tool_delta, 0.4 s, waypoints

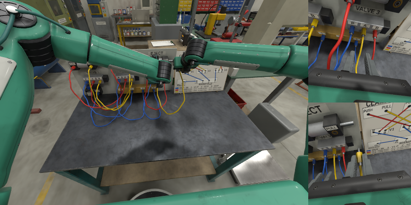R 143 302 580, -6 71 70, 100 -1 10, 15. L 19 367 546, -6 71 71, 100 0 8, 26. Base. Head -6 44. Camera 1364, 0 70 72, 100 0 0

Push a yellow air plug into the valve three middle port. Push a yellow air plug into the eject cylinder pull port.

R518456518500500500485 L434445427500500499500 B500500500
